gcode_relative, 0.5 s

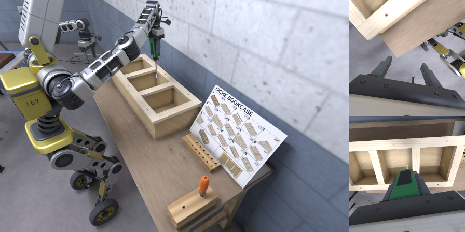R 566 -93 372, 0 0 -100, 0 -100 0, 42. L 334 301 253, -5 -1 -100, -82 -57 5, 78. Base. Camera -61 -944 810, 50 55 -66, 74 -67 1

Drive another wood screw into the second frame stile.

T1 G91 G1 X0.1 Y0.7 Z0.3 A0.0 B0.0 C0.0 S31.8
T2 G91 G1 X-0.4 Y0.5 Z-0.1
M100 (base) 0.0 0.0 16.0
